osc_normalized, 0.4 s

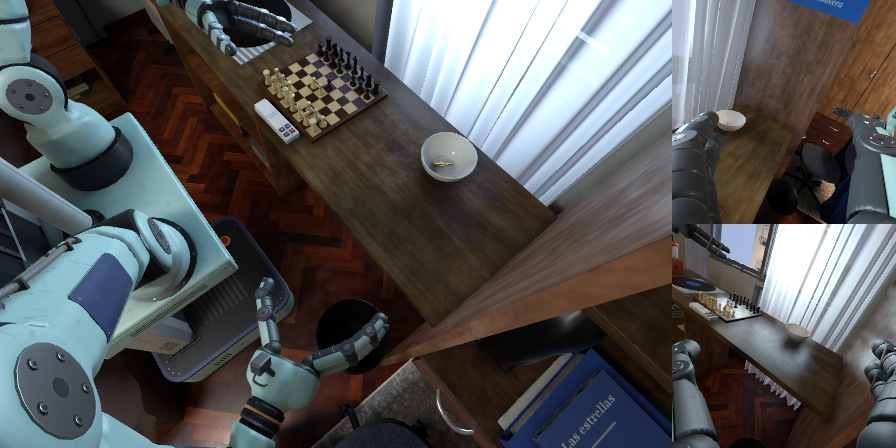R 274 -462 1029, 88 45 -17, 48 -83 27, 152, tips 0 -109 164, 15 110 165, -15 110 165. L 489 31 1123, 27 -96 -7, -87 -28 42, 152, tips 0 92 177, 15 -91 178, -15 -91 178. Camera 221 -578 1628, 24 33 -91, 79 -61 -1

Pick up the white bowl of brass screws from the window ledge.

[0.551, 0.160, -0.124, 0.032, 0.157, 0.019, -1.00, 0.000, 0.036, 0.021, 0.000, -0.038, 0.022, 0.000, -0.038, 0.022, 0.000, -0.001, 0.000, 0.000, 0.000, 0.000, -1.00, 0.000, 0.000, 0.000, 0.000, 0.000, 0.000, 0.000, 0.000, 0.000]
